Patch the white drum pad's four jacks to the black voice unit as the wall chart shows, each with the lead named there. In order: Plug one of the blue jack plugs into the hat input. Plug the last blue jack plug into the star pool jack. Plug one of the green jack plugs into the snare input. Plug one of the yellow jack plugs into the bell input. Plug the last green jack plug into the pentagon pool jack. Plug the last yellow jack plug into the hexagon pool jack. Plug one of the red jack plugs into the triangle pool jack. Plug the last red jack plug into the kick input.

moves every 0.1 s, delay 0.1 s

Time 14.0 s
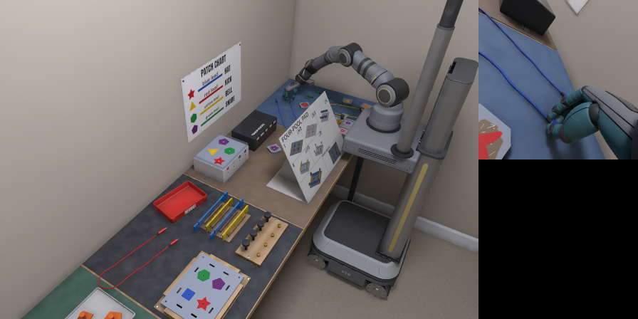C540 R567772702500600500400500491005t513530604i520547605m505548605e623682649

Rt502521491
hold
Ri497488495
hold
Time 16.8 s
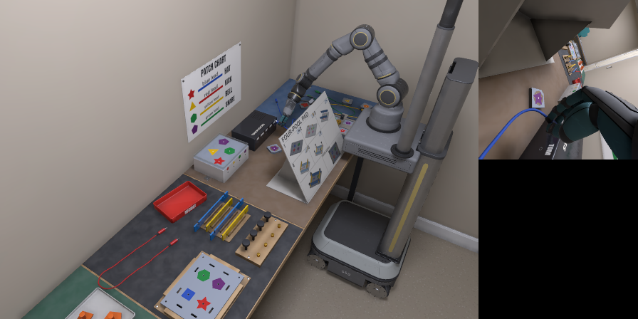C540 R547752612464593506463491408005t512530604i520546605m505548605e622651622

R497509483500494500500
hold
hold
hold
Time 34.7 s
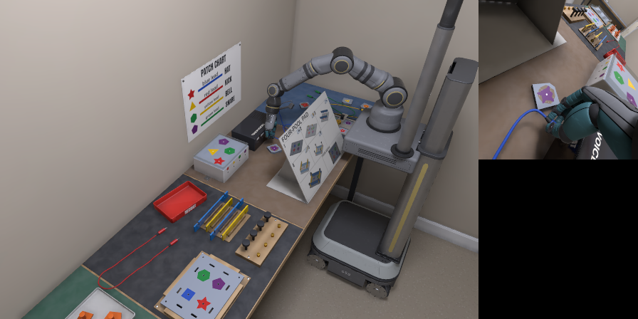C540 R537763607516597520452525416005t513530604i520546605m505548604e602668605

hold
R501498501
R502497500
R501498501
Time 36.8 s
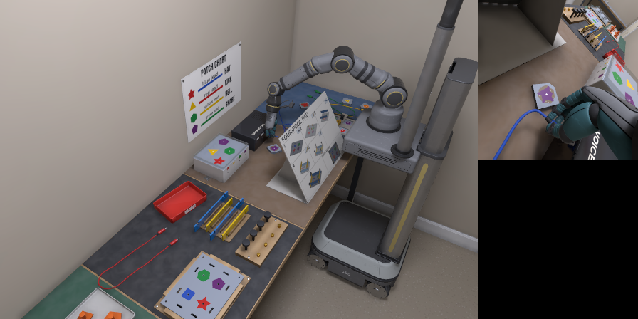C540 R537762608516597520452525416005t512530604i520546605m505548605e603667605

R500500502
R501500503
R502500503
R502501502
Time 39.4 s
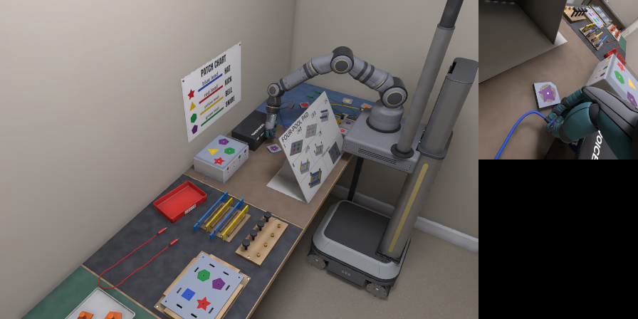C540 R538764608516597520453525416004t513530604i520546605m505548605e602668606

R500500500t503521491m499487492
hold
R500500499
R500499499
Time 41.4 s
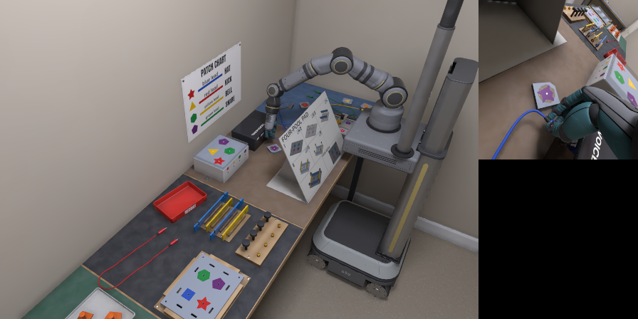C540 R537764608516597520453525416004t514531604i520547606m504548605e602669606

R499499503500499500500
hold
hold
R500500502t499520491i497487494
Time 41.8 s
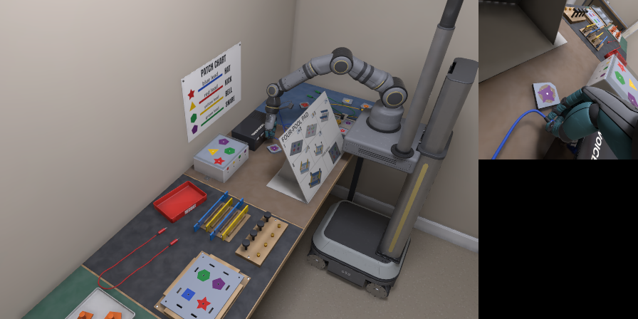C540 R537764608517597520454525415004t514531604i520547606m504548606e602669606

R500500501
R500499501
R500498500
R500498501
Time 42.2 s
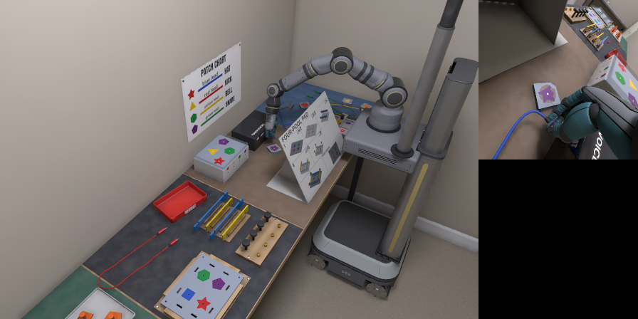C540 R537764608517597520454525415004t513530604i519546605m504548605e602669606

R501498501
R502499502
hold
R500500502t500518493i499490496m500490495
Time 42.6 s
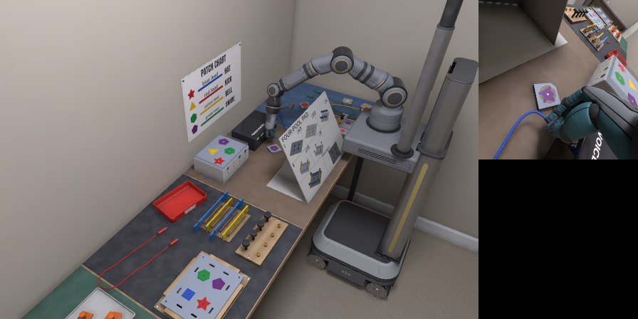C540 R537763608516597520453525415004t512530604i519546605m504548605e602668606

R499500501t499514495i499492497m501491496
R498500501m501491495
R499500501
R499500502t500518493i499491496
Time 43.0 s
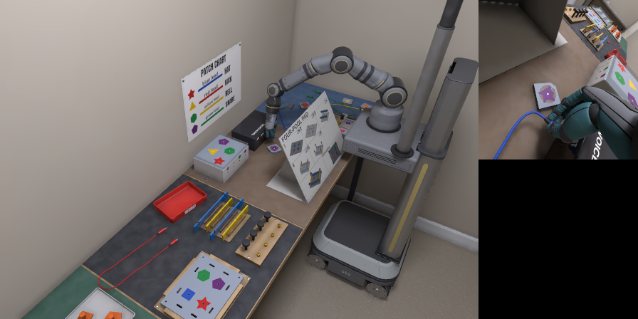C540 R537764608516597520453525415004t512530604i519545605m506547605e602668606

Rt500520492i499490496
R499499501t501522490i498489495m498490495
R501501500
hold
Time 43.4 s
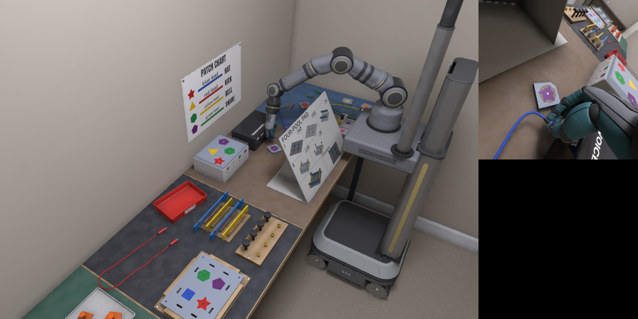C540 R537764608516597520453525415003t513530604i520545605m506547605e602668606

Rt500521491m499489494
R500501499t499514495i499493498m499491496
R500500499t502506498m499497499
R499500499t503508497i499495498m499496498
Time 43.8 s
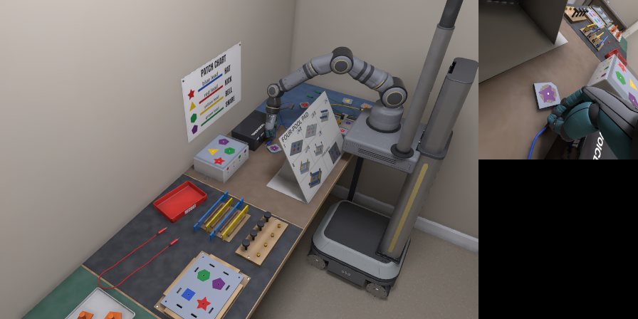C540 R537764608516597520453525415000t512538602i519542604m505543603e602668606

R501499501t501498503i500500501m500499502
Rm501499502
Rt500500502
Rt501504499i499496499m500497499
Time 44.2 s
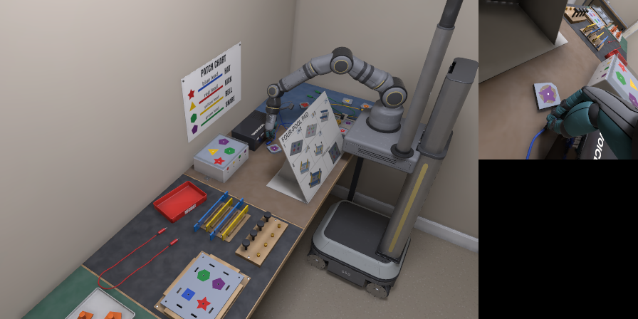C540 R537764608516597520453525415000t512535605i520543606m505543606e602668606

Rt501512496i498493498m499494497
Rt501508497i499495498m499495497
Rt500502499i500498499m500498499
hold
Rt501503499
Rm500498499
R500500501499497501500
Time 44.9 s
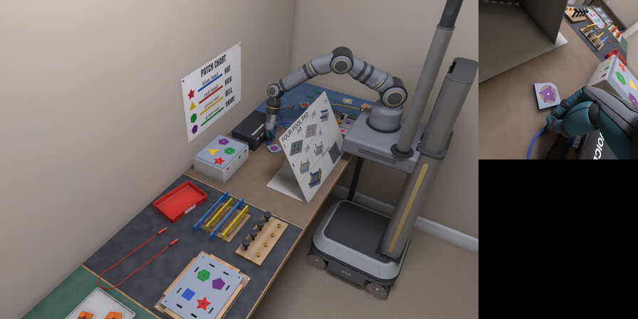C540 R537764608516597520453525415000t513536604i520542605m505542605e602668606

R502500502498490503500t500498500i500503501m500504500
R503500504496484505500t500491500i500510500m500510500
R504499505495479506500t500487500i500512500m500513500
R505499505495477507500i500514501
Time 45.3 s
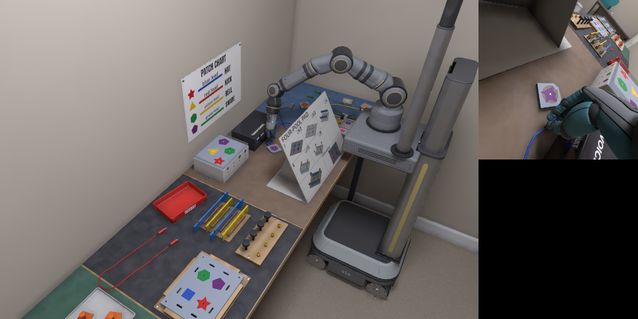C540 R538764608511598519462522410003t513532604i520547606m505548605e602669607

R505500505496476507500i500507500
R505501505497475507500
R505502505498475507500
R505504505498475507500
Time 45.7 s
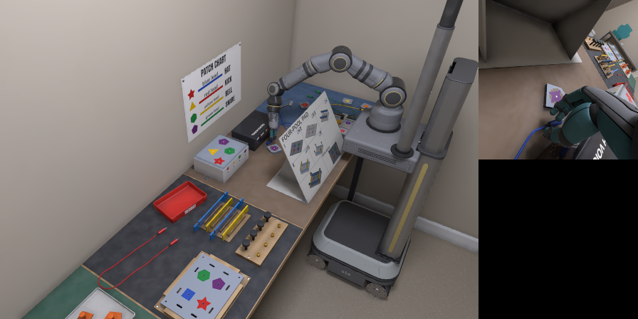C540 R539764609499599516486516402020t513523604i520556606m505556605e603670612

R505506506499476508500
R505510506499478508500
R504517506500483506500
R503519504500488504500
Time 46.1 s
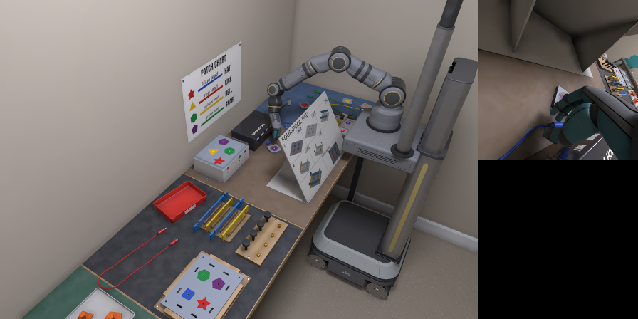C540 R540766611488598513508515401020t513523604i520556605m505556605e603671615

R501514503
hold
hold
Rt500505500i500495500m500495500
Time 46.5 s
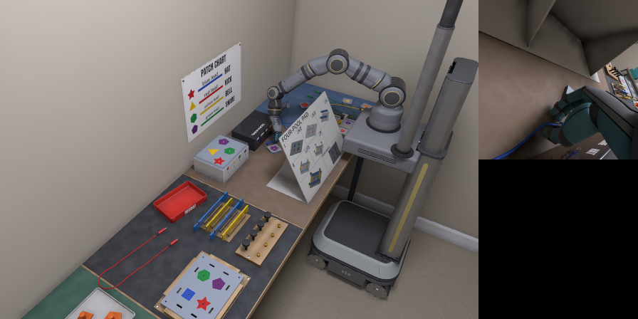C540 R540771612483598512518515403020t513523604i520556605m505556605e602674617

hold
Ri500494500m500494500
Rt500504500i500494500m500494500
Rt500504500i500494500m500494500
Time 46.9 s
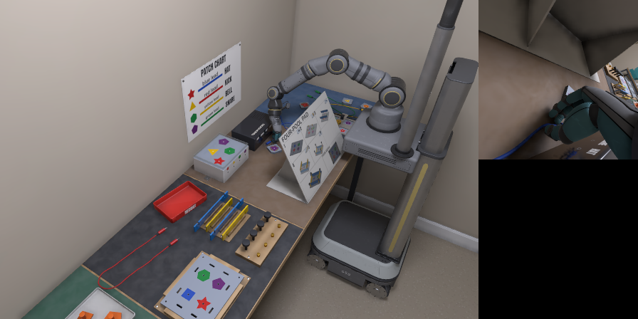C540 R540771612483598512518515403010t513528604i520551606m505550606e601675617

Ri499494499m500494499
Rt500504500i499494499m500494499
Rt500504500i500494500m500494500
Rt500505500m500495500
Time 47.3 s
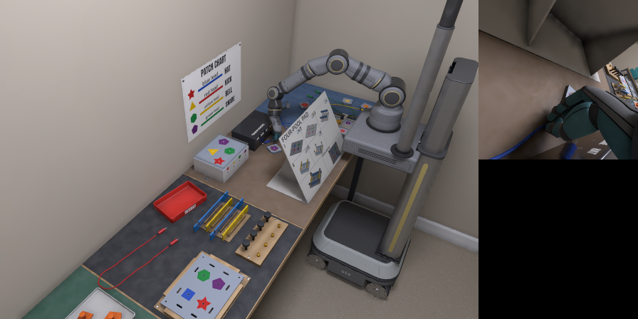C540 R540771612483598512518515403000t513531605i520544605m506543605e601675617

Rt500505500i500496499m500495500
Rt500506500i500496499
Rt500506499
Rt500507499i499498500m499497499
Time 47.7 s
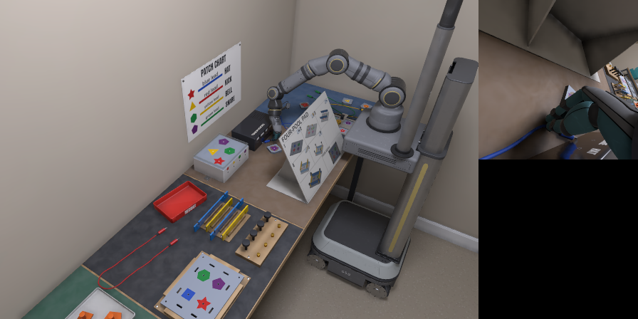C540 R540771612483598512518515403000t513534606i521541605m506540606e601675617

Rt500511497i498496499m499494497
Rt501517494i497494498m498492495
Rt502521492i496491496m498490494
R502500500499502500500m499491494
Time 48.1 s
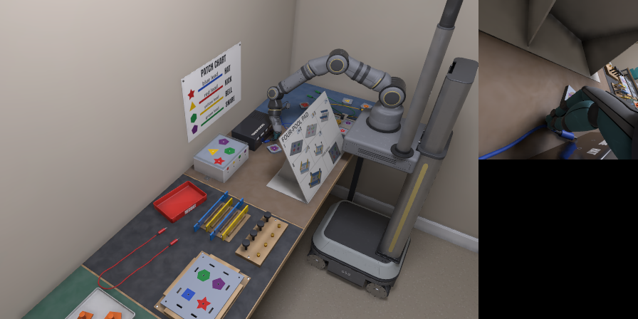C540 R540771612483598512518515403000t513537605i521540605m505539606e601675617

R507500500498508499500
R511500499496514499500
R514499499495518499500e509485504
R515499499494520499500
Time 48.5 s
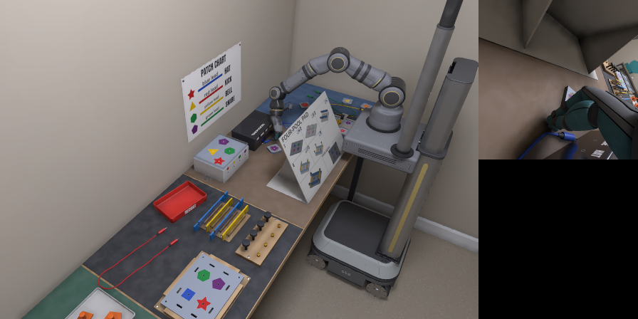C540 R542771612485598511509513401000t512539605i519540605m504537605e602673617

R515499499495520498500
R516500499495520498500t501500500i501500500m501502500
R516500499495520497500t500498499i501502500m501504500
R516500499495520498500
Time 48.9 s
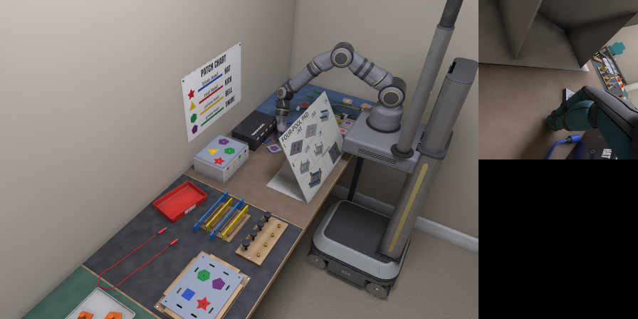C540 R546771611488599509490508401000t512538605i520540605m505538605e606668619

R515500499495520497500m500503500
R515499499495521497500t500501499
R515499499495521497500t500503499i501500500m499501500
R514499498496518498500i501501501
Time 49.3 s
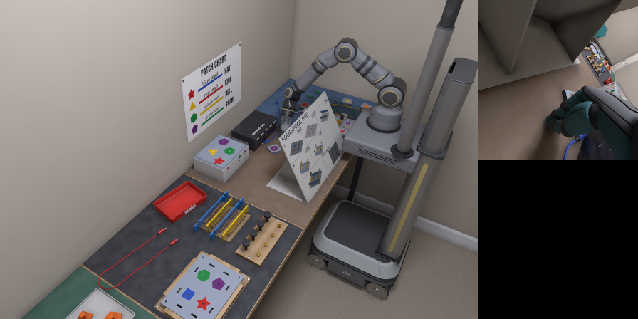C540 R552771610493600505465502406000t513536604i520541605m505541605e609664621

R510500500498512498500t500498499i502505501m500504501
Rt499492500i501508501m500509502
R502500500t499489500i501509500m500511501
Ri501509500
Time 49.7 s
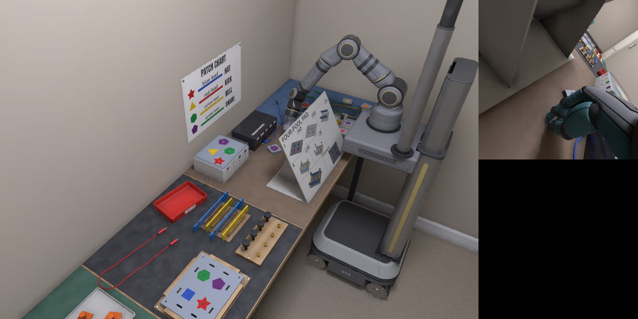C540 R555771610496600503453501412001t512533604i522546606m504546606e612662623

Ri499505500m500504500
hold
Rm501500500
R499494501500500501500t501496501i499504500m501504500
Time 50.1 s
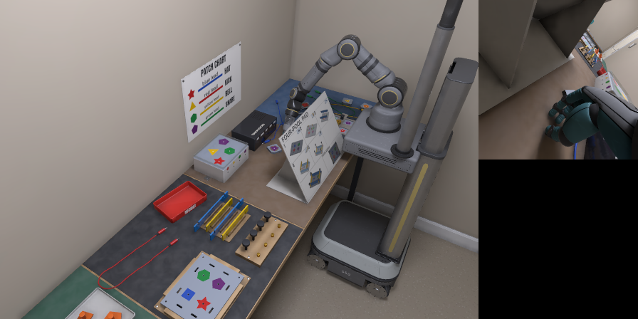C540 R555771610496600503453501412013t512526604i521552606m504552606e612662623

R497482502500500502500
R493468503500499504500
R486459505500498508500
R481457506500497511500
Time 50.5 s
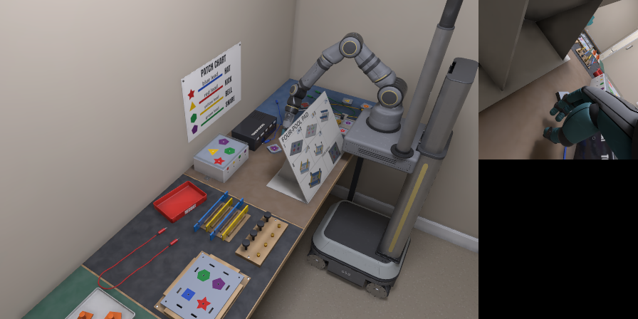C540 R553765610493600503453500412020t513523605i520556606m505556606e614659622

R479462507500497512500e511487497
R482471506500497511500
R488482504
hold
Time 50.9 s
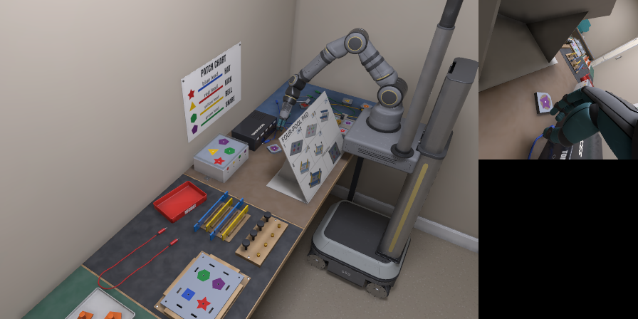C540 R547754612481598503456495410021t513523605i520556606m505556606e618654621

hold
hold
hold
R495513505499506496500t500502499i500497499m500498499
R491527509499512493500t500507499i499495499m500496499
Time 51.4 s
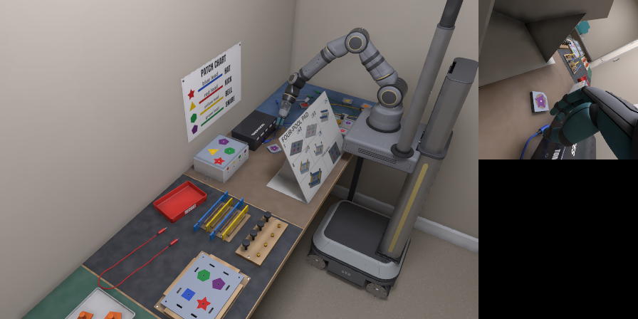C540 R546753612479598503457494410021t513523605i520556606m505556606e618654621

R487540511499517490500t500503500i500497500m500497500
R487545512499517490500t500504499i500498499m500498499
R490541509500513493500t500499500i501500500m500499500
R494534506500508496500i500500501
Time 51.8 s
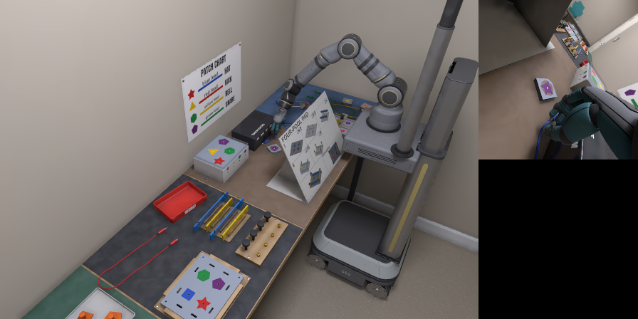C540 R543763615489599504444497417013t513527604i520553605m505553605e613661622

R497522504t500498501i500500501m500500501
hold
hold
Rt500502500i500496500m500497500
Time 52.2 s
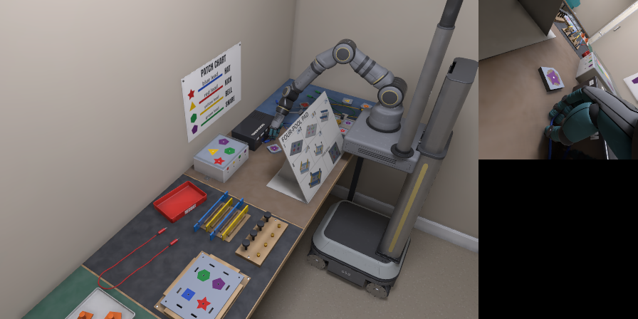C540 R541772616493600504438499421014t513526604i520552606m505552605e609667623

Rt500505500i500494500m500495500
Rt500505500i500494500m500495500
Rt500505500i499492499m500494500
Rt500505500i499491499m500494500
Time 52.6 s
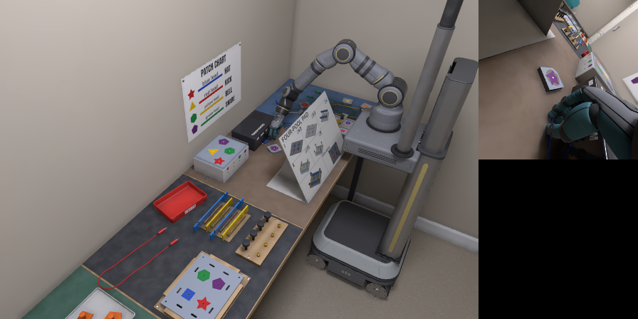C540 R541771616493600504438499421006t513530605i521550607m505548606e609667623

Rt500505500i499490498m500494500
R502502502t500505500i499491498m500494500
R507502499500500499500t500505500i499493498m500494500
R511501496t500506500
